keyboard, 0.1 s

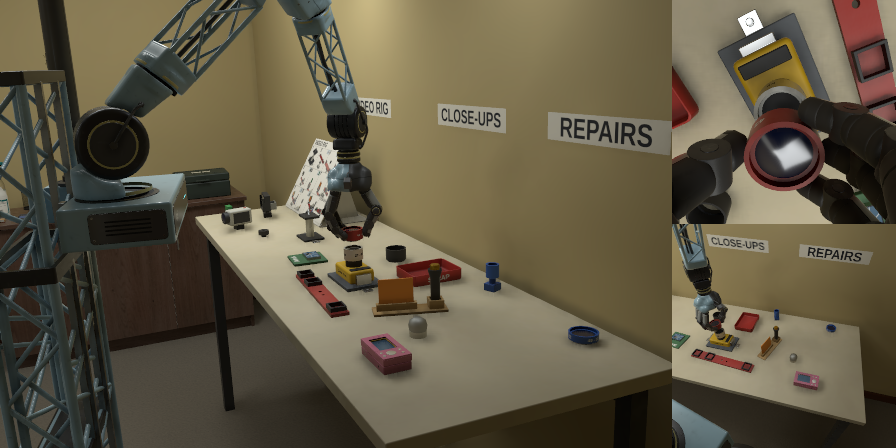R 18 427 1711, -1 100 -1, -99 -1 13, 50, tips 0 -37 175, 30 18 178, 0 36 178, -30 20 178. Base. Camera 564, -1 23 97, 100 6 0

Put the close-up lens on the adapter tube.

> f4 s4 x15
